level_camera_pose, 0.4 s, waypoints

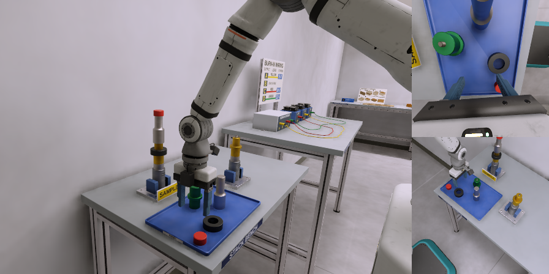R -18 356 619, 1 100 0, 85 0 -53, 73. Base. Camera 417, 1 24 97, 100 -5 0
R496589405501600500585500447073 B500500500

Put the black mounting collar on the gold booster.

R500591404501600500585499447073
